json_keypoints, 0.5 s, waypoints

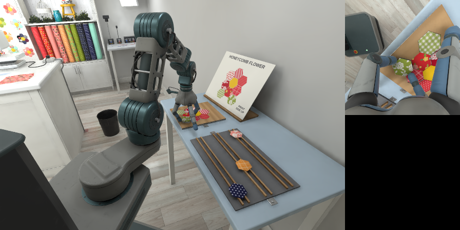R 547 -126 23, 0 0 -100, 59 -81 0, 49, tips 0 -33 158, 122 0 140, 0 34 158, -122 0 140. Base. Camera -216 -325 526, 80 29 -52, 31 -95 -4
{"arm": {"points": [547.1, -126.4, 143.0, 526.6, -98.5, 23.1, 567.2, -153.7, 22.9], "thumb": [0.0, -33.2, 157.6], "index": [122.2, 0.0, 139.8], "middle": [0.0, 34.3, 157.7], "ring": [-122.2, 0.0, 139.8]}, "base": [0.0, 0.0, 0.000]}

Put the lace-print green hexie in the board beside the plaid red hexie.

{"arm": {"points": [547.0, -126.9, 143.0, 524.2, -95.8, 23.2, 569.4, -157.2, 22.9], "thumb": [0.0, -36.3, 157.5], "index": [122.4, 0.0, 139.7], "middle": [0.0, 38.3, 157.7], "ring": [-122.4, 0.0, 139.7]}}
